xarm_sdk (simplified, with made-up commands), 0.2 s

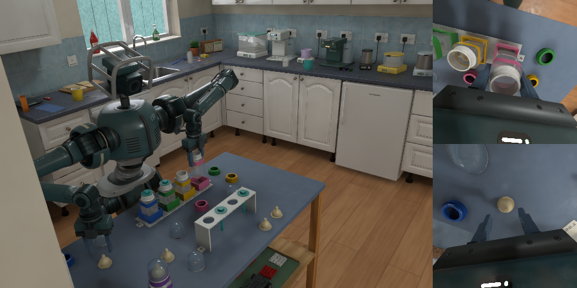R 350 -407 67, 1 0 -100, 74 68 1, 56. L 279 144 134, 0 0 -100, 0 100 0, 55. Base. Camera 1285 -835 867, -61 67 -42, 76 65 -6
right.set_servo_cartesian([349.7, -407.3, 67.2, 179.4, 0.2, 132.6])
right.set_gripper_position(429)
left.set_servo_cartesian([278.6, 143.6, 134.4, 179.9, 0.1, 179.9])
left.set_gripper_position(428)
base.move(0.0, 0.0, 0.0)

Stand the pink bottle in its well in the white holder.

right.set_servo_cartesian([350.0, -407.0, 67.7, 179.4, 0.3, 132.6])
left.set_servo_cartesian([277.4, 143.6, 128.6, 180.0, 0.1, 179.9])
left.set_gripper_position(398)
base.move(-0.1, 0.0, 0.0)
